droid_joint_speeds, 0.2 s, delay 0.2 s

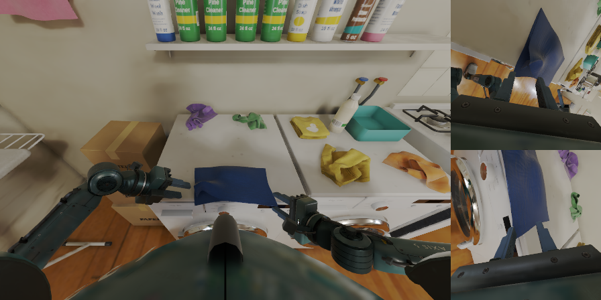R joints 33 73 -88 143 -21 -49 8, 334 -167 894, 73 37 -57, 62 -1 78, 39. L joints 2 44 -15 130 66 -72 63, 364 140 920, 27 -63 -73, 29 -67 69, 40. Torso joints 427. Base. Head 0 45. Camera 111 0 1357, 71 0 -71, 0 -100 0

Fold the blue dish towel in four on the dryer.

[-0.01, 0.00, 0.00, 0.01, -0.01, -0.01, 0.00, 0.64, -0.03, 0.02, 0.03, 0.03, 0.02, 0.00, 0.00, 0.64, 0.000, 0.000, 0.000, 0.00, 0.00, 0.00]
